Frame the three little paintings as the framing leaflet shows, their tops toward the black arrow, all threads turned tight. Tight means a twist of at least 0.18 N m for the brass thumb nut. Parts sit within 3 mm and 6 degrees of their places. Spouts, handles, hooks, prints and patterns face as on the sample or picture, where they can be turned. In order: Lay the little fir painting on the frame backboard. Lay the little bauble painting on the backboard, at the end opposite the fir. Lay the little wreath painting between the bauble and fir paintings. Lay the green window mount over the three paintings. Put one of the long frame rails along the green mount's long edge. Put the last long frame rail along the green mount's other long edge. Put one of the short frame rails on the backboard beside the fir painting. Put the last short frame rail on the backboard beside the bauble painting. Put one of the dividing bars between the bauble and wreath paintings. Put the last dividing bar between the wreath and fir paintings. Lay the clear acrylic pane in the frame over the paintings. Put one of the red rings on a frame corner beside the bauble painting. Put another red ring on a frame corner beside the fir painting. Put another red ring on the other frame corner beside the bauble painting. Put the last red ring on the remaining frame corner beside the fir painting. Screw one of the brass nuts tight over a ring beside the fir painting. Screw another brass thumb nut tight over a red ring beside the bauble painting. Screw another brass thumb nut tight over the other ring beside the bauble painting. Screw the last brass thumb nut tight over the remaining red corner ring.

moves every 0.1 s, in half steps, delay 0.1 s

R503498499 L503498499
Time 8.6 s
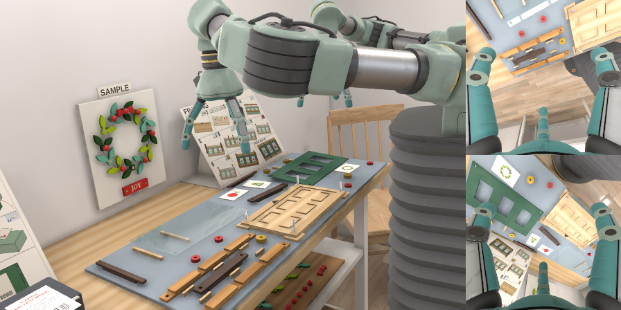C516 R566554551500600500450500413142t500418647i571541647m429541647e615514597 L491554459500600500550500587142t500582647i571459647m429459647e516510394

R503492499 L503492499
R503480499e498482499 L503478499e498482506
R502460501e498464499 L502460501e498464506
R502440501e498446499 L504440501e497444508
R504430501e498436499 L504428501e497436508
R504428499e498434499 L504428499e499434508
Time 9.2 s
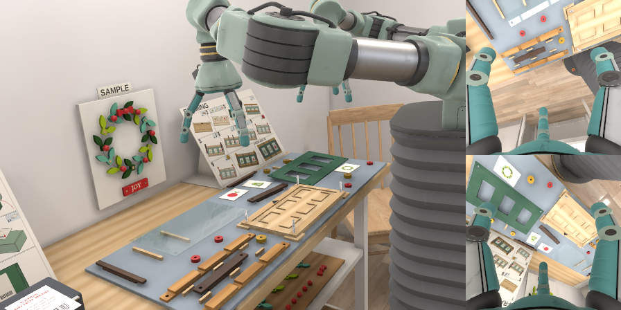C516 R566549551501600500450500413142t500418647i571541647m429541647e615509597 L491549459500600500550500587142t500582647i571459647m429459647e517506395

R504436499e498438499 L503434499e498438506
R503444499e498446499 L503444499e498444506
R503458499e497458501 L502458501e496456505
R502476501
hold
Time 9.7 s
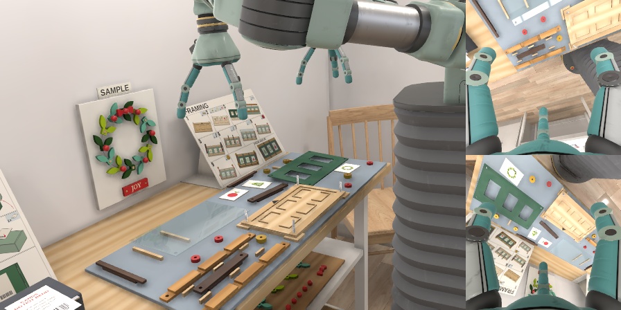C516 R566537551501600500450500413142t500418647i571541647m429541647e615496596 L491536458500600500550500587142t500582647i571459647m429459647e517493395

hold
hold
L504494499
hold
hold
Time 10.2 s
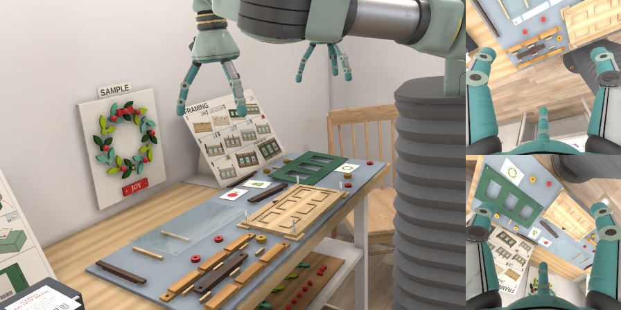C516 R566536551501600500450500413142t500418647i571541647m429541647e615495597 L491535459500600500550500587142t500582647i571459647m429459647e516492394

B505503495
B515511485
B527519473
L489504500 B535525465
B537526464
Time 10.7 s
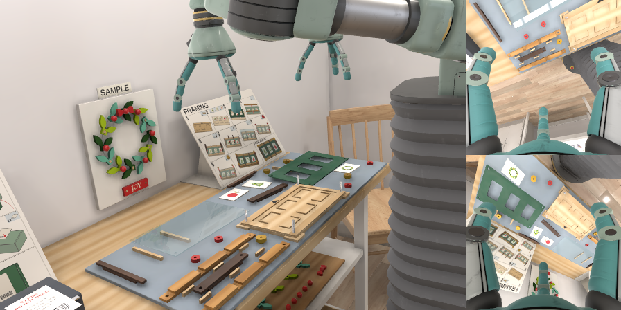C516 R565536553500600500447500415142t500418647i571541647m429541647e614495597 L487534464499600500553500585142t500582647i571459647m429459647e508492399

B532523470
B521514481
hold
hold
hold
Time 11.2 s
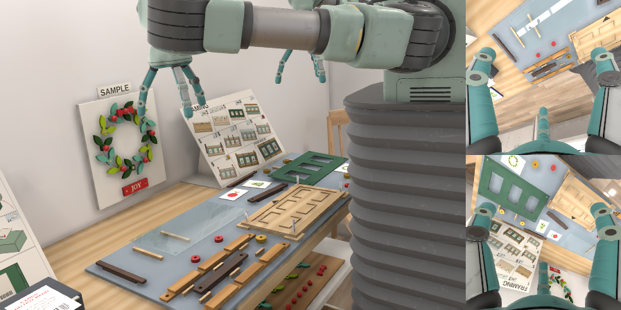C516 R552537558502600500440501420142t500418647i571541647m429541647e610495598 L467536476501600500560499580142t500582647i571459647m429459647e486492408

hold
hold
hold
hold
hold
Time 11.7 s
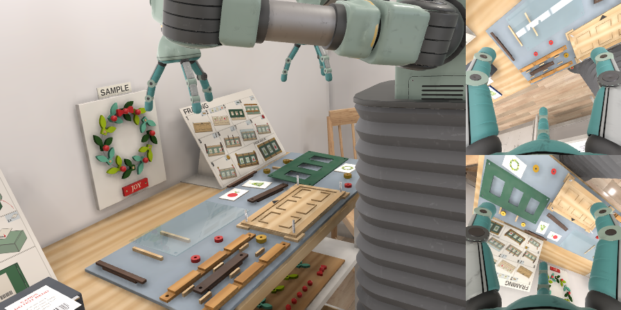C516 R555536558500600500440500420142t500418647i571541647m429541647e610495597 L470535476500600500560500580142t500582647i571459647m429459647e487492409

hold
hold
hold
hold
hold
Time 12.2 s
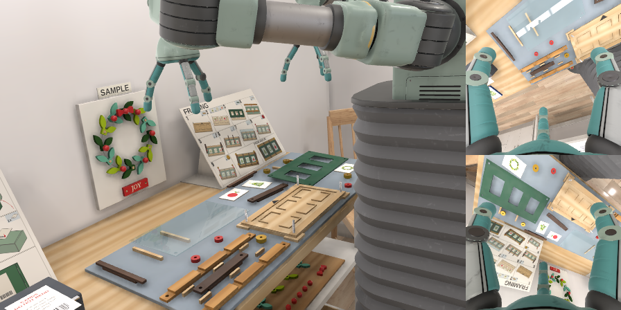C516 R556536558500600500440500420142t500418647i571541647m429541647e610495597 L470535475500600500560500580142t500582647i571459647m429459647e487492408

R491510501500492500500t500507500i494496500m506496500
R484524503501482503500t500512500i490494500m510494500
R471546505502466505500t500511500i490494500m510494500
R457568508504452506500t500509499i491495499m509495499
R438590512506436506500t500506500i491495500m509495500
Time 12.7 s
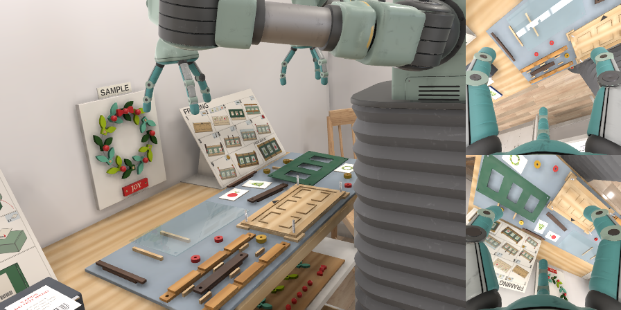C516 R553539558500600500447500415126t500429647i561535647m439535647e609497597 L470535475500600500560500580142t500582647i571459647m429459647e487492409

R424608516508426507500t500505500i490495500m510495500
R416620517510418508500t500506500i490494500m510494500
R413624518512414508500t500507500i490494500m510494500
R414626516514412509500t500508500i490494500m510494500
R413626518514412507500t500508500i490494500m510494500
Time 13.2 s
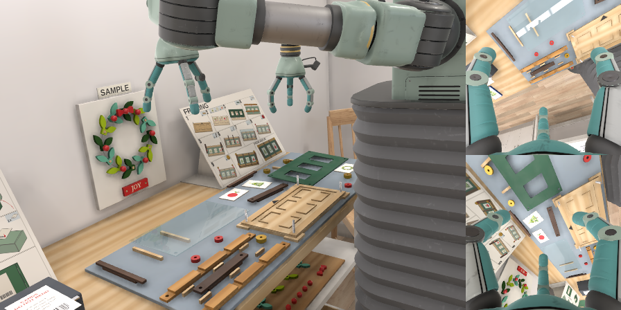C516 R538561561494600504494503400097t500439647i547527647m453527647e601507595 L470535475500600500560500580142t500582647i571459647m429459647e487492409

R413626518516412508500t500508500i496498500m504498500
R411626518517412506500t500508500i496498500m504498500 L504496499
R414624516517414506500t500508500i497498500m503498500
R416622517518416504500t500500499i498499500m502499500
R424608516518426504500t500503500i493496499m507496499
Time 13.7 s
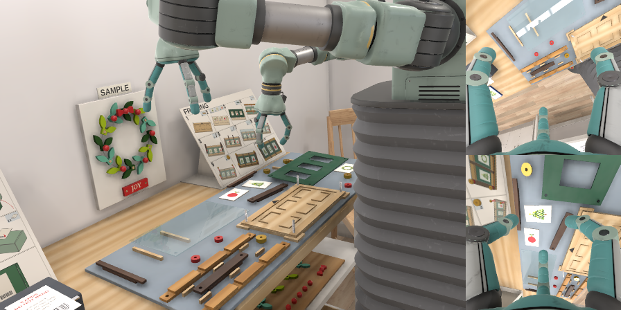C516 R519587565487599508552514416076t500452647i538522647m462522647e591519588 L470535475500600500560500580142t500582647i571459647m429459647e487492409

R436592514516436503500t500503500i499499500m501499500
R452568509514452503500t500505500
R466548507509466503500t500501500i501501500m499501500
R482526504506480502500t500503500i496498499m504498499
Ri501501500m499501500
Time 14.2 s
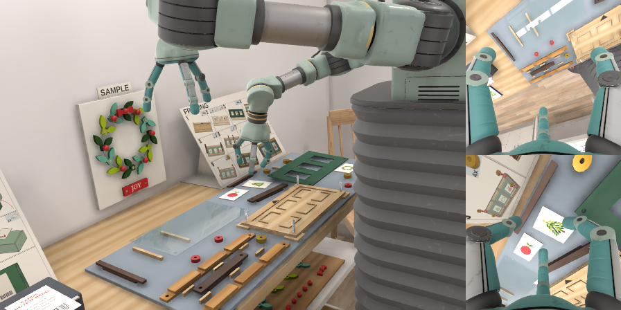C516 R506605568482598511582521447069t500455646i536520647m464520647e582528580 L470535475500600500560500580142t500582647i571459647m429459647e487492408

Rm499501500
hold
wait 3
R504496499
R506494500
hold
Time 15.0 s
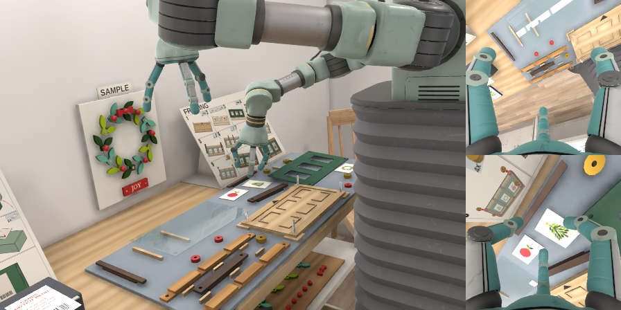C516 R505607568481598511584522450068t500458647i537521647m464521646e582529579 L470535475500600500560500580142t500582647i571459647m429459647e487492408

hold
hold
R503510497500498500500
R504526495
R504536495
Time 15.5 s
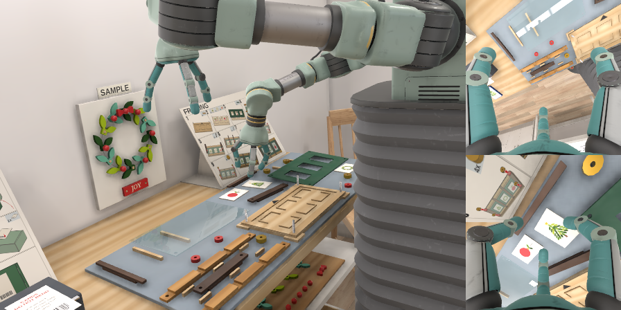C516 R505607568481598511584522451068t500458647i537521647m464521646e582529579 L470535475500600500560500580142t500582647i571459647m429459647e487492409

R505538498502498501500
R505534498
R505530498t500504500i496498500m503498500
R504520499t500512500i490494500m510494500
R504512501t500512500i490494500m510494500
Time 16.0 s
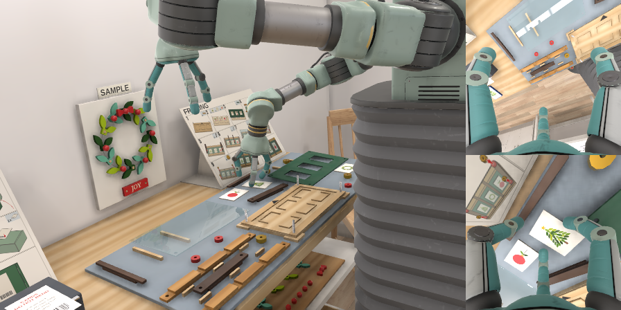C516 R505615567481597512585522452065t500460647i535520647m465520646e582534577 L470535475500600500560500580142t500582647i571459647m429459647e487492409

Rt500502499i497498499m503498499
Rt500503499i492496498m507496498
Rt500505498i488494496m512495496
Rt500507498
R503496499
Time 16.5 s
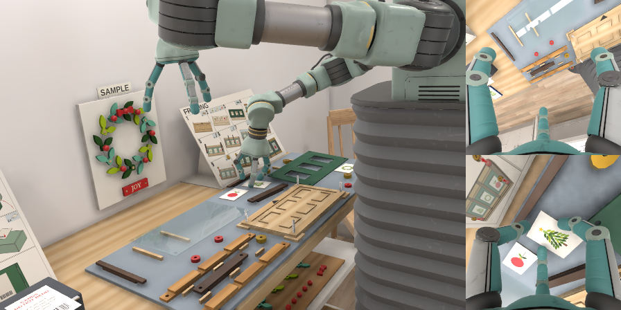C516 R505616567481597512585522452049t500471645i531514647m469515646e582535577 L470535475500600500560500580142t500582647i571459647m429459647e487492409

hold
Rm512497497
R502492501
R503478499
R505462491
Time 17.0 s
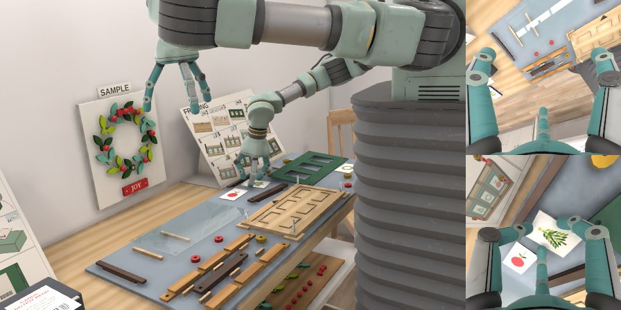C516 R505616567481597512585523452046t500474644i531513646m470514646e582535577 L470535475500600500560500580142t500582647i571459647m429459647e487492409

R509456461500502500500
R515464427498504499500
R520478388498506499500
R524490364498506499500
R527496351500508500500
